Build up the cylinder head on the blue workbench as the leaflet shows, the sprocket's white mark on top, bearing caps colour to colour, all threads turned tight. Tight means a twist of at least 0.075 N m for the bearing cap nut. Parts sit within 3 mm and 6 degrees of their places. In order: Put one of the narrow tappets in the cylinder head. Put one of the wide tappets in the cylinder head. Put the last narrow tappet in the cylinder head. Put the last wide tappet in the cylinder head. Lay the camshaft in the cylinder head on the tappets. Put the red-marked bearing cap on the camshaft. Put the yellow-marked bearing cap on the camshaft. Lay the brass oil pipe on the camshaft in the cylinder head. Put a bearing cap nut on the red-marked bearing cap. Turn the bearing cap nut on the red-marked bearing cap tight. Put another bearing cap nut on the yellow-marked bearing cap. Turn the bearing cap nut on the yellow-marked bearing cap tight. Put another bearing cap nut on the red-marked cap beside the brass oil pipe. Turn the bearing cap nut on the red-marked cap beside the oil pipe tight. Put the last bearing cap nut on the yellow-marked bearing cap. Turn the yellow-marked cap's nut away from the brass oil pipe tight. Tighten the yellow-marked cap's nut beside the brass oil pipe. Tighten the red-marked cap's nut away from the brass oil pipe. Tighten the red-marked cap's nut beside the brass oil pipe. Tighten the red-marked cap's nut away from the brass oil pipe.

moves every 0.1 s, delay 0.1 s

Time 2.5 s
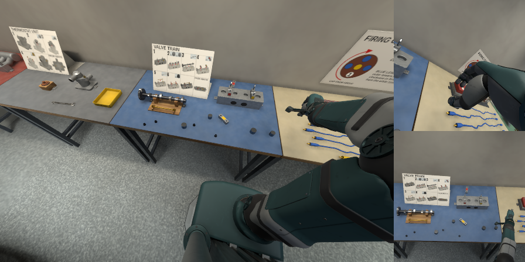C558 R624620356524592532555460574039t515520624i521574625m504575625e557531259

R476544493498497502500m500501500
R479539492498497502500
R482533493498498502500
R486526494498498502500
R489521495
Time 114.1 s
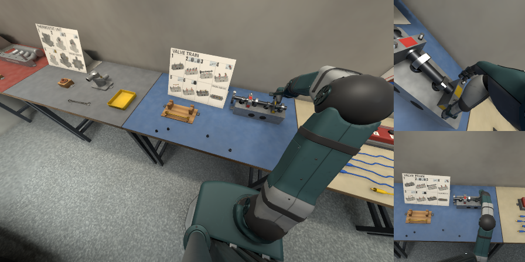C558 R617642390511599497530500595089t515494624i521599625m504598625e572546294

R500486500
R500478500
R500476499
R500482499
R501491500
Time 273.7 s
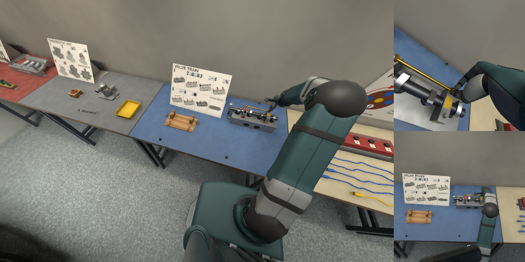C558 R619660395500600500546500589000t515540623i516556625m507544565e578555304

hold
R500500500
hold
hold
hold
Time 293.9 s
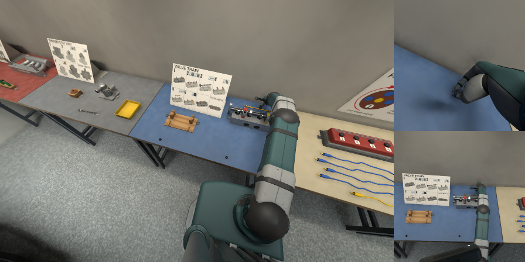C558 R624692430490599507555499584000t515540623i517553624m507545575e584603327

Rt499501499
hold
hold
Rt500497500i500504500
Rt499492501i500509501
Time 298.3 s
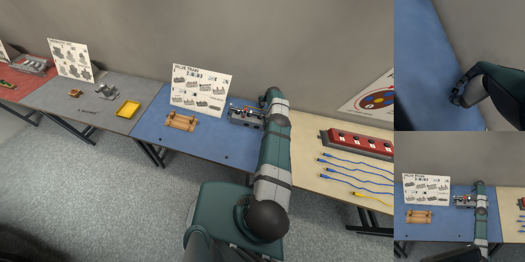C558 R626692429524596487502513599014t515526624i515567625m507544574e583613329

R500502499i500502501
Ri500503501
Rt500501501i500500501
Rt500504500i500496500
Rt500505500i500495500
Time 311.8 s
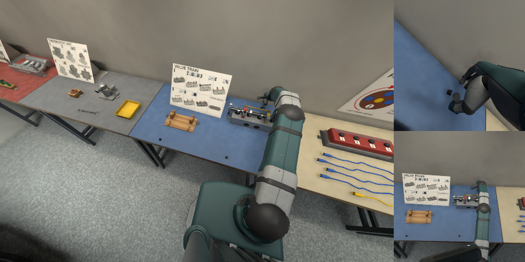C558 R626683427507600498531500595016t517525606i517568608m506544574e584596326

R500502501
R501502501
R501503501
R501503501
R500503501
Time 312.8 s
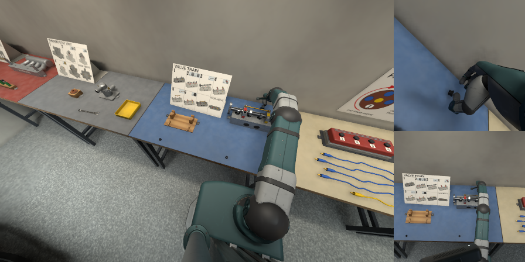C558 R626686429507600497531500595016t517525606i517568608m506544574e584600327

hold
hold
hold
R500509499499499499500
R501519498498497498500
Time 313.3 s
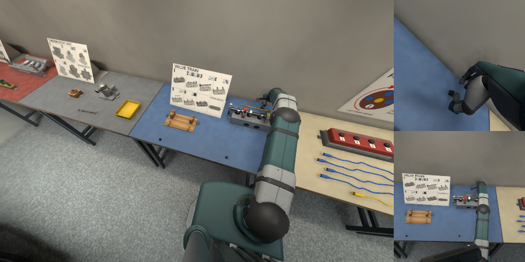C558 R626687429507600498531500595016t517525606i517568608m506544574e584601327

R501521499
R501516500
R500511500
R500508500
R500505500
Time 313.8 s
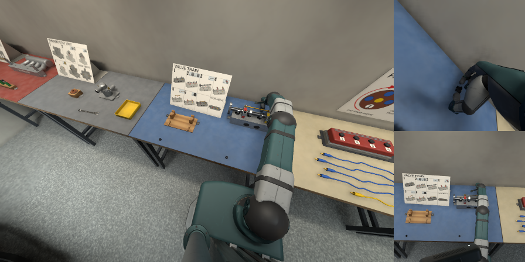C558 R627696429509600496529501596016t517525606i517568608m506544574e585608328

hold
R500501500
hold
hold
R500501500502500499500
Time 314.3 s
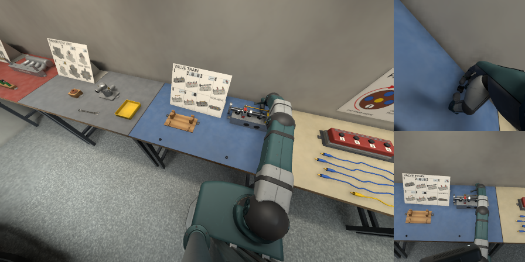C558 R627697429509600496529501596016t517525606i517568607m506544574e585610328

R500502500504500498500
hold
hold
hold
Rt501505500i500495500
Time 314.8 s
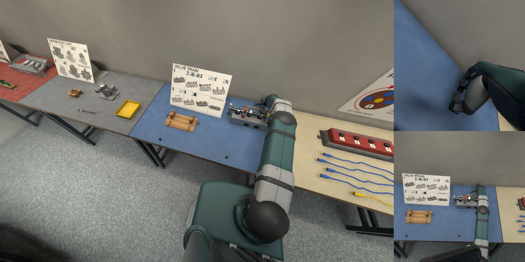C558 R627697429511599500529497596016t517525606i517568607m506544574e584607327

hold
R500501499
Ri500495500
Rt500502500
Rt500502500i500496500
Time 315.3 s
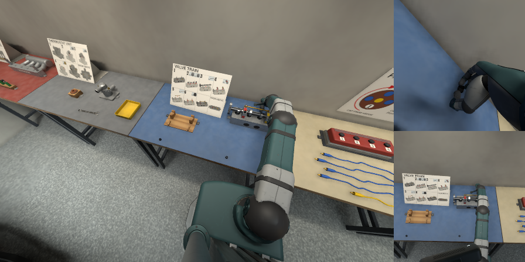C558 R627697429511599500529497596007t517530606i518561607m507544574e584607327

Rt500503500i500496500
Rt500503500i500496500
Rt500499500i500500501
Rt500501499i500499499m500499499
Rt501503498i501497498m500500497
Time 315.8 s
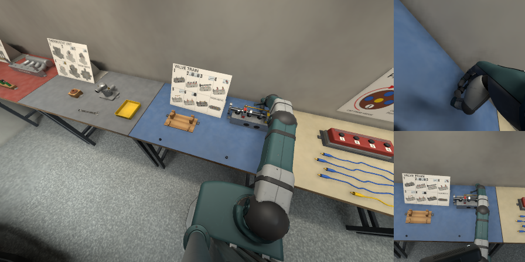C558 R627697429511599500529497596004t517532606i518558608m507544574e584607327

hold
Rt501504499m500500497
Ri500496499m500500497
Rt500503499m500500497
Rm500500497
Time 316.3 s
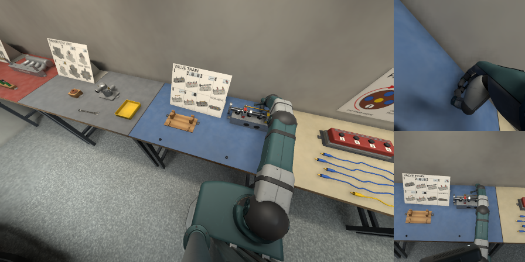C558 R627697429511599500529497596002t518534606i519558607m507544570e584607327

hold
R500500500m500500497
R500498500
R500495500m500500497
R501493500
R501494500m500501498
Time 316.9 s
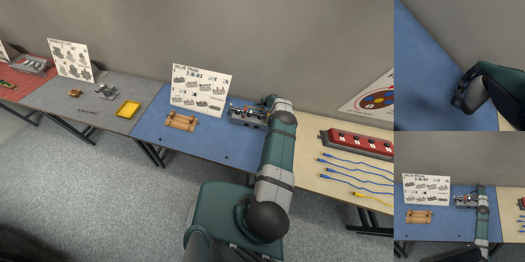C558 R627696428510599500529497596002t518534606i518558607m507544565e584606327

R500497500
hold
hold
hold
R500490500
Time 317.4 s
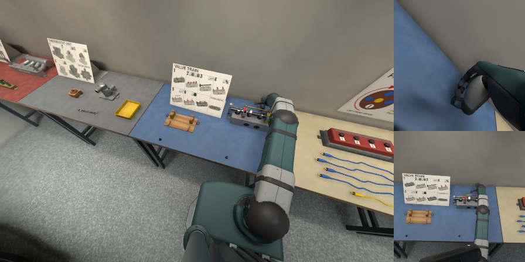C558 R627695429511599500529497596003t518534606i518558607m507545563e584605327

R501480500
R503471496501501500500
R505467492501503501500
R508466487502505502500
R510468483503507503500
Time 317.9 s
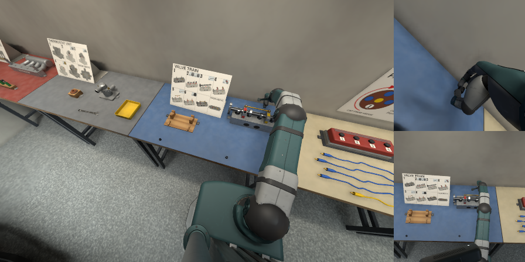C558 R628682426510600501531496595002t518534606i518558607m507545563e584595325

R512471479505510504500
R511473475506512505500
R509475472507513506500
R508478470508514506500
R506482469509514507500
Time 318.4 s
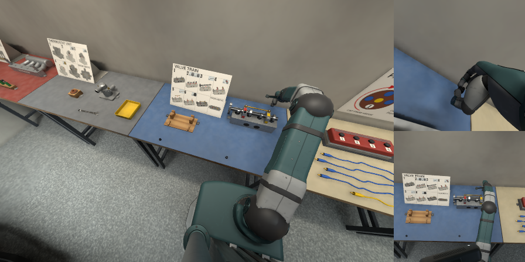C558 R633668414503599511550489586002t518534606i518558607m507545563e585575316

R503485468510514507500
R501488468510514507500
R499490468510514508500
R499493468510514508500
R497495468511513508500
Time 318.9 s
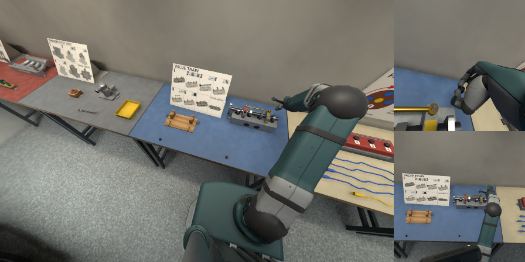C558 R634660398495595530572483567002t518534606i518558607m507545563e583560305

R495497468511513508500
R495498468511513508500
R494500469512512508500
R493502469512512508500
R492504468512512508500
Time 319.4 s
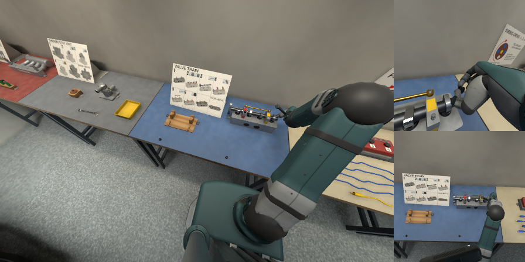C558 R631659383491585552588482544002t518534606i518558607m507545563e582551297

R491506468512512509500
R490510467513511509500
R489513467513511508500
R489517468512510508500
R489522470512509508500
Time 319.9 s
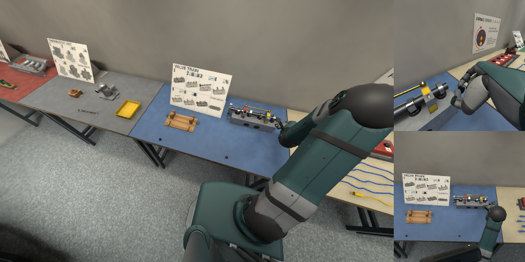C558 R626663366492569572597489521002t518534606i518558607m507545563e583550294

R490526474511508507500
R491530478510507506500
R493533482508506505500
R495536487506504504500
R497536492504503502500
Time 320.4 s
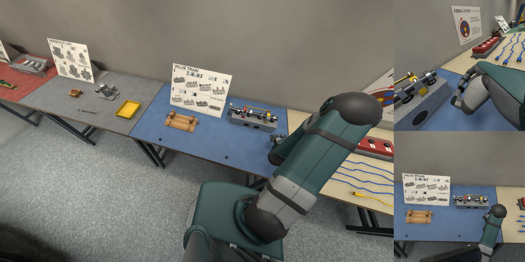C558 R621677354495555584600498507002t518534606i518558607m507545563e591562302

R498533496503502501500
R499526498
R500519499
R500511499
R500504500
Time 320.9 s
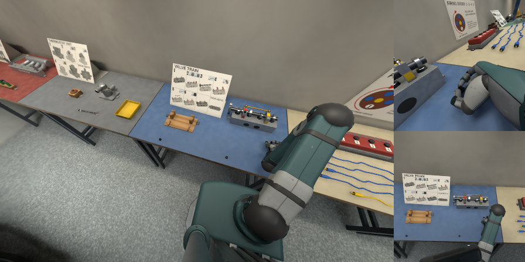C558 R620691352496551586600500505002t518534606i518558607m507545563e598578310

hold
hold
R500504500
R500507499500500501500
R500507500
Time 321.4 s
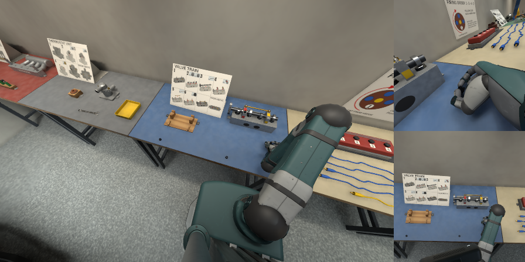C558 R620693352496552586600500505002t518534606i518558607m507545563e599580311

R500505500
R500504500
hold
R500501500
hold
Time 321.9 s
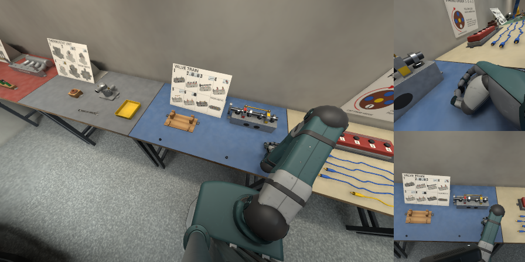C558 R620695352496552586600500505002t518534606i518558607m507545563e599583311

hold
R500501499
hold
R500501500
R500501500500500500500
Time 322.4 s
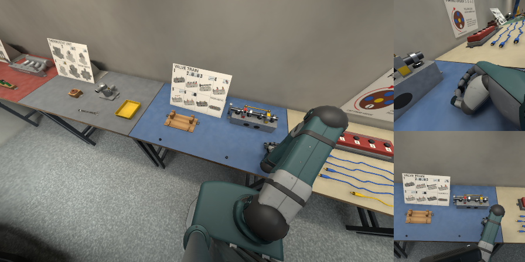C558 R620695352496552586600500504002t518534606i518558607m507545563e599583311

hold
hold
Rt499502499i500498499
Rt499500500i500499500
Rt500497501i500502500
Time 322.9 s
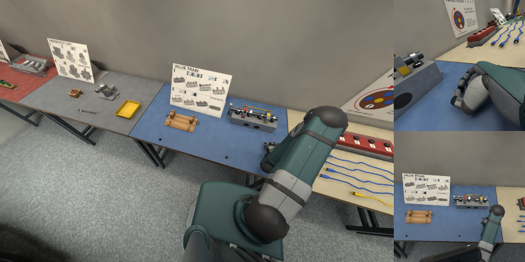C558 R620695352496552586600500504003t518534606i518558607m507545563e599583311

Rt500495501i499504500
Rt500493499i499510500m500500502
Rt500494499m500501505
Rt499497500m500500507
Rm500497509
